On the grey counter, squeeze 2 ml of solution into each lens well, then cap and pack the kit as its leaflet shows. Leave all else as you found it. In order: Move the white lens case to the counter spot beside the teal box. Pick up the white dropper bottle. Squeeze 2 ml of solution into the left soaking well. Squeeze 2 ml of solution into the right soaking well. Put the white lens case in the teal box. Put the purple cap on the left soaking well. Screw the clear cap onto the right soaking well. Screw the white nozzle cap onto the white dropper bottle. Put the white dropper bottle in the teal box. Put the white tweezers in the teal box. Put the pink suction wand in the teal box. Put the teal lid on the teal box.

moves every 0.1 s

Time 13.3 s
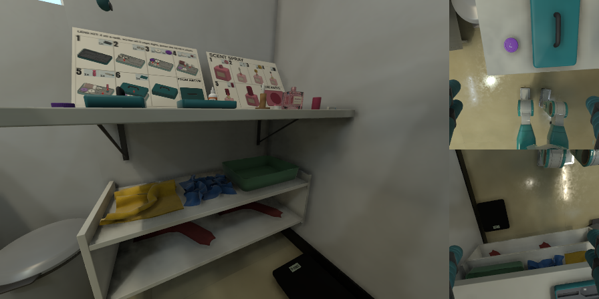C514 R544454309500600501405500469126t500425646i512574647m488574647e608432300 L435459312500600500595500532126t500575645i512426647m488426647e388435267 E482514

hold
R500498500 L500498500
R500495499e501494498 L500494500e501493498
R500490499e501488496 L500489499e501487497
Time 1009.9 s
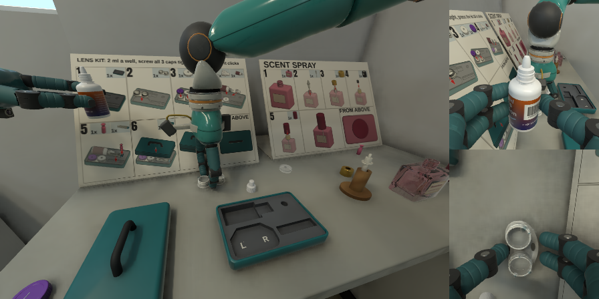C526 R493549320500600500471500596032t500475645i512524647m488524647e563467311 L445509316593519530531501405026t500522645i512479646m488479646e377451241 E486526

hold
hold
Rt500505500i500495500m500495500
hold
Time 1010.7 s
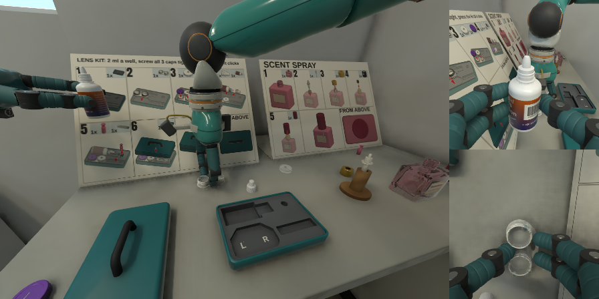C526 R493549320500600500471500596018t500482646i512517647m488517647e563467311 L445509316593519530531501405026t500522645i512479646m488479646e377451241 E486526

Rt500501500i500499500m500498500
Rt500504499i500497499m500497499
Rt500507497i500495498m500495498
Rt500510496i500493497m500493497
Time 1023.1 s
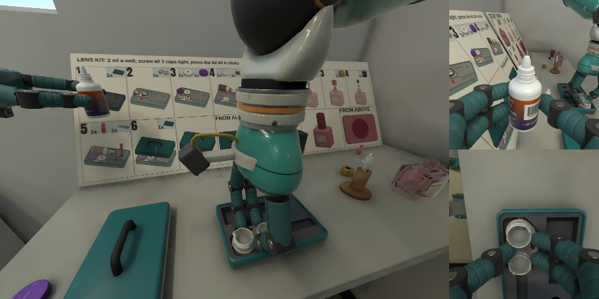C526 R511545285499600500473500596016t500482645i512516646m488514646e578463309 L445508316593519530531501405026t500522645i512479646m488479646e377451241 E486526

Rt500496500i500505500m500504500
Rt500496500i500505500
Rt500495500i500505501m500503500
Rm500503501
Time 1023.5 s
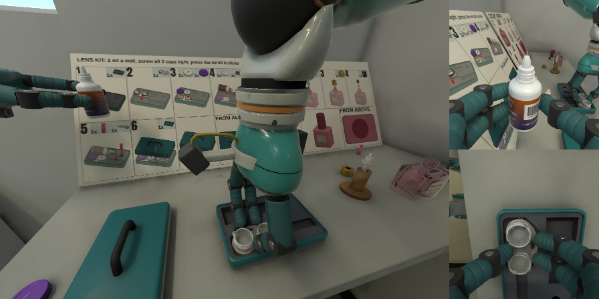C526 R511545285499600500473500596020t500480644i512518645m488516646e578463309 L445508316593519530531501405026t500522645i512479646m488479646e377451241 E486526

Rt500495501i500505502m500503501
Rm500503501
Ri500505502m500503501
Rt500496502
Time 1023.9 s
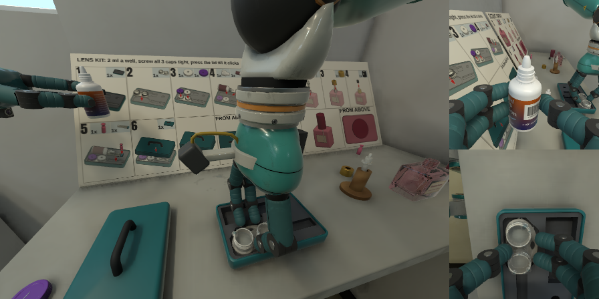C526 R511545285499600500473500596022t500479645i512519646m488517646e578462309 L445508316593519530531501405026t500522645i512479646m488479646e377451241 E486526

Rm500503501
Rt500496502
hold
hold
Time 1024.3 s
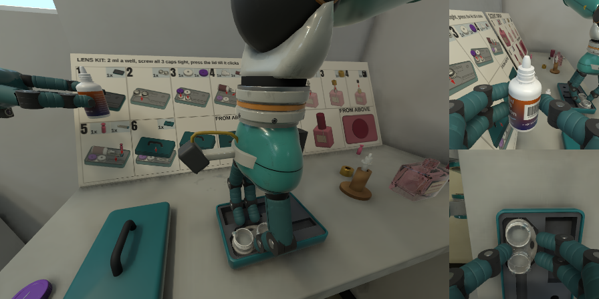C526 R511545285499600500473500596024t500479645i512520647m488519646e578462309 L445509316593519530531501405026t500522645i512479646m488479646e377451241 E486526

hold
Rt500495502
Rt500495501m500500501
hold
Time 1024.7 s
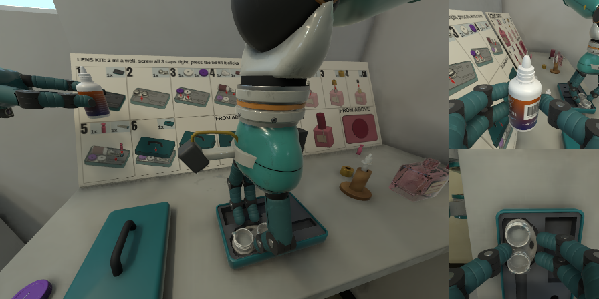C526 R511545285499600500473500596024t500478646i512521647m488519647e578462309 L445509316593519530531501405026t500522645i512479646m488479646e377451241 E486526

Ri500502500m500499500
hold
Ri500501500
hold
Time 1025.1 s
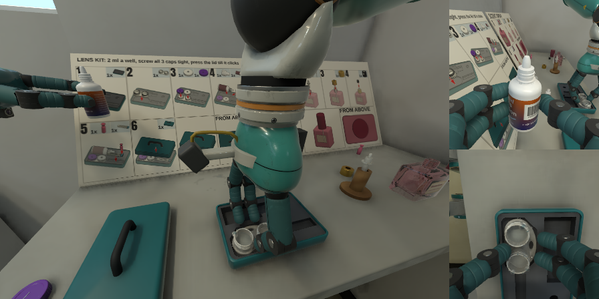C526 R511545285499600500473500596025t500478645i512522647m488518647e578462309 L445509316593519530531501405026t500522645i512479646m488479646e377451241 E486526

hold
Ri500499500
hold
Rt500497501
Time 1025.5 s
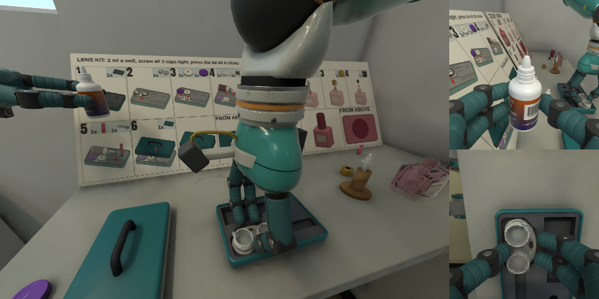C526 R511545285499600500473500596025t500478645i512521647m488518647e578462309 L445508316593519530531501405026t500522645i512479646m488479646e377451241 E486526

Ri500499500m500499499
Ri500498500
hold
hold
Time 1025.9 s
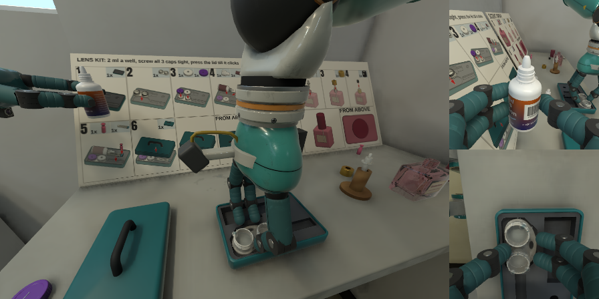C526 R511545285499600500473500596023t500478645i512520646m488517646e578462309 L445508316593519530531501405026t500522645i512479646m488479646e377451241 E486526

hold
R501489498t500491501i500505500m500508501
R499476498500498500500t500490501i500507500
R490467498500487500500t500495500i500506500
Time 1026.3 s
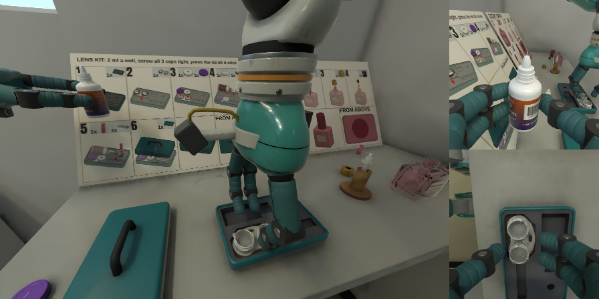C526 R511538284499600500470500595036t500470646i512524647m488523646e578459309 L445508316593519530531501405026t500522645i512479646m488479646e377451241 E486526

R481468495500474500500t500501499i500503500m500504500
R474479494500464500500t500504499m500502500
R470492493500458500500
R468500492500455500500e461500502
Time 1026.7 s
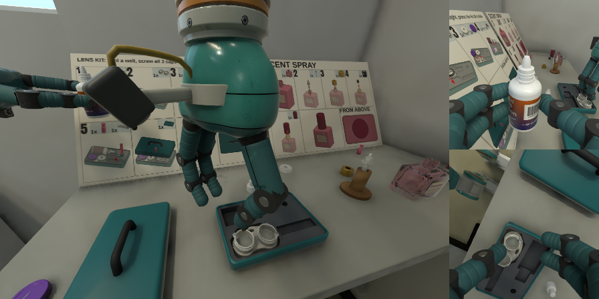C526 R499531281500600500424500566035t500473645i512526647m488525646e568454310 L445509316593519530531501405026t500522645i512479646m488479646e377451241 E486526

R467501491500454500500
R467500491500454500500
R468500491500454500500
R468500491500454501500
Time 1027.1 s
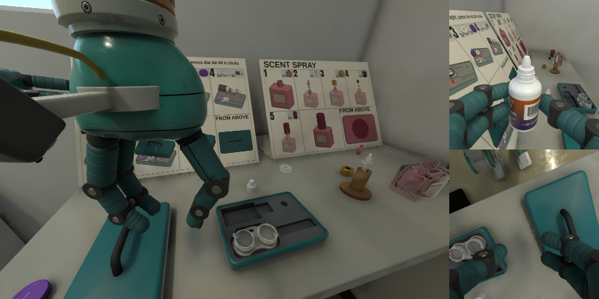C526 R485531278500600500400500503035t500473645i512526647m488525646e552455310 L445508316593519530531501405026t500522645i512479646m488479646e377451241 E486526

R468501491500454501500
R468500492500454500500e468501493
R468500492500454500500e468500492
R468500491500454501500e470503491
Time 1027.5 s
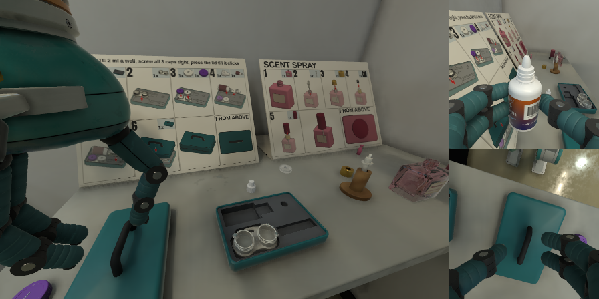C526 R471531274501600499421500439035t500473645i512526647m488525646e538456307 L445509316593519530531501405026t500522645i512479646m488479646e377451241 E486526

R468501491500454501500e470506490
R468499492500454501500e471504488
R468501491500453500500e471505487
R467500491500454500500e471505486
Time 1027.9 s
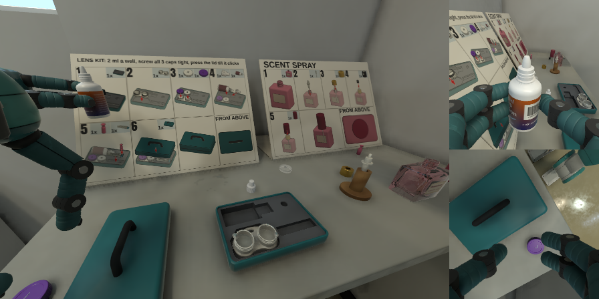C526 R457531270501600500477500403035t500473645i512526647m488525646e525459302 L445509316593519530531501405026t500522645i512479646m488479646e377451241 E486526

R468502492500455501500e473506486
R470511492500457501500e475511485
R475521493500463501500e478515485
R485526495500477501500
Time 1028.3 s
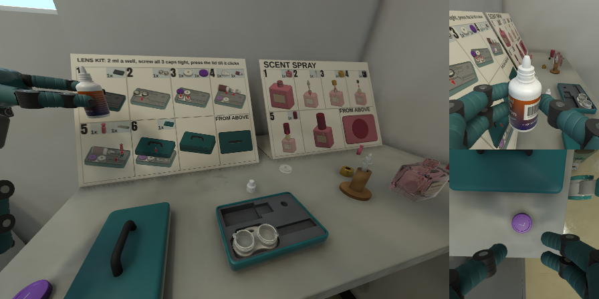C526 R446537267500600499533499406035t500473645i512526647m488525646e514463296 L445508316593519530531501405026t500522645i512479646m488479646e377451241 E486526

R494525498501491501500
R499515500
R501506500500499500500
hold
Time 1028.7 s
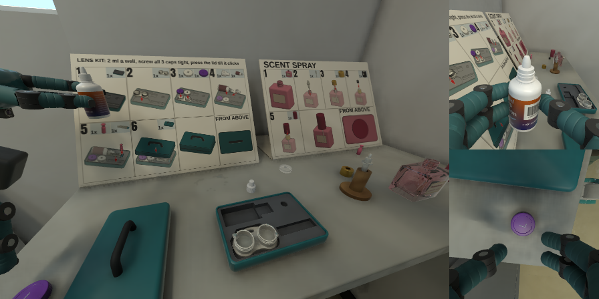C526 R445543267500600500538500407035t500473645i512526647m488525646e512468294 L445509316593519530531501405026t500522645i512479646m488479646e377451241 E486526

hold
hold
Rt500493502i500507502m500507502
Rt500481505i500522504m500520504
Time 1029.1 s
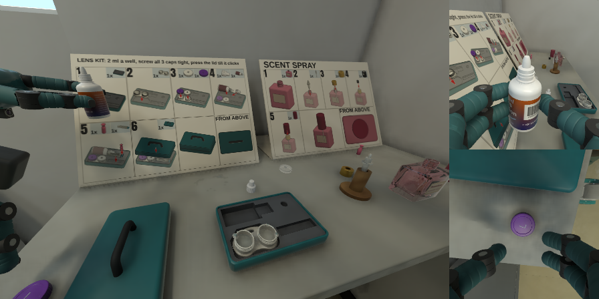C526 R445543267500600500538500407041t500470646i512529648m488528648e512468294 L445509316593519530531501405026t500522645i512479646m488479646e377452241 E486526

Rt500462503i500533503m500539503
Rt500459498i500541498m500540498
Rt500472496m500527496
Rt500485496m500515496
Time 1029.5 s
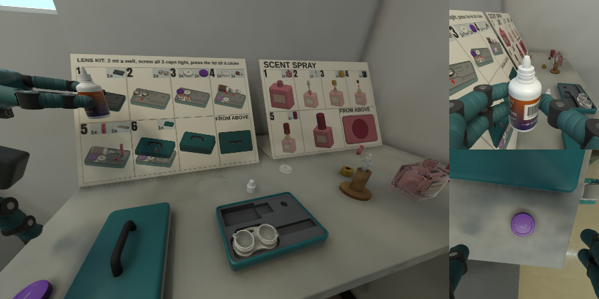C526 R445543267500600500538500407123t500429647i512570648m488568648e512468295 L445509316593519530531501405026t500522645i512479646m488479646e377452241 E486526

Rt500492498
Rm500504499
Rt500500499i500499500m500499500
Rt500512500i500491500m500490500
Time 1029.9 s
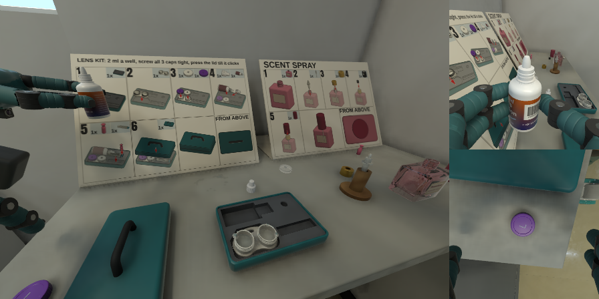C526 R445543267500600500538500407126t500425646i512572647m488572647e512468295 L445509316593519530531501405026t500522645i512479646m488479646e377452241 E486526

Rt500513500i500489500m500488500
Rt500512499i500490499m500489499
Rt500508499i500490499m500490499
Rt500506500i500489500m500489500
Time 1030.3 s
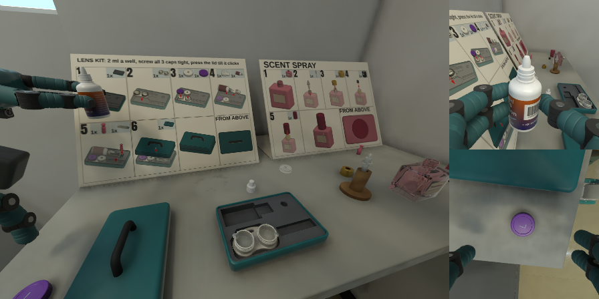C526 R445543267500600500538500407101t500440645i512558647m488557646e512468295 L445509316593519530531501405026t500522645i512479646m488479646e377452241 E486526

Rt500506500i500488500m500488500
Rt500506500i500488500m500487499
Rt500507500i500489497m500488495
Rt500507500i500488491m500488489
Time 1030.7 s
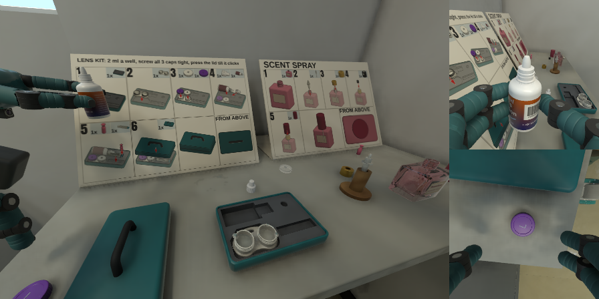C526 R445543267500600500538500407078t500447646i512544645m488542644e512468295 L445509316593519530531501405026t500522645i512479646m488479646e377452241 E486526

Rt500508500i500487486m500487486
Rt500509497i500488487m500489489
Rt500510493i500490492m500490494
Rt500510490i500497497m500497498
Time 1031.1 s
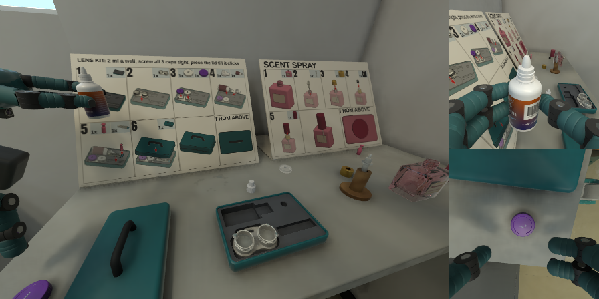C526 R445543267500600500538500407053t500459641i512529631m488528631e512468295 L445509316593519530531501405026t500522645i512479646m488479646e377452241 E486526

Rt500513487i500498499m500496499
Rt500511490i500497499
Rt500508494
Rt500501501i500498499
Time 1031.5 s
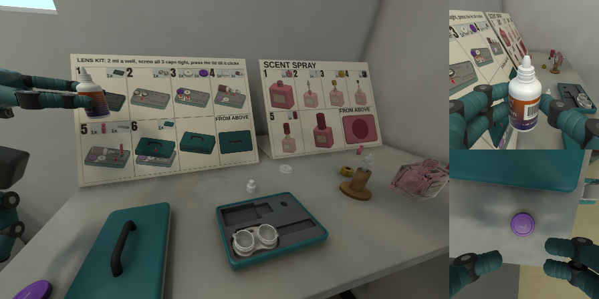C526 R445543267500600500538500407038t500471630i512527630m488526631e512468295 L445509316593519530531501405026t500522645i512479646m488479646e377452241 E486526

Ri500495498m500496498
Rt500497500i500499500m500501500
Rt500503498m500501501
Rm500502501
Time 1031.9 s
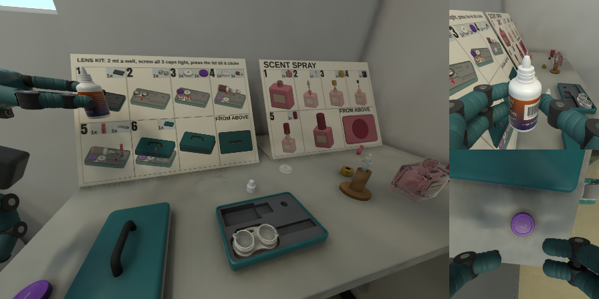C526 R445543267500600500538500407037t500471630i512525630m488525631e512468295 L445509316593519530531501405026t500522645i512479646m488479646e377452241 E486526

hold
hold
R505506502
R509513503
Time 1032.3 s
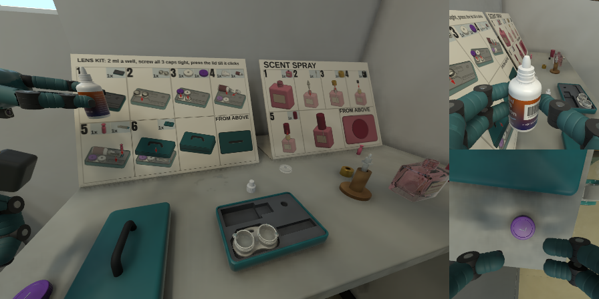C526 R446544268500600500538500407035t500473630i512525630m488526631e513468295 L445509316593519530531501405026t500522645i512479646m488479646e377452241 E486526

R511517504
R509518503
R506516502
R502513500
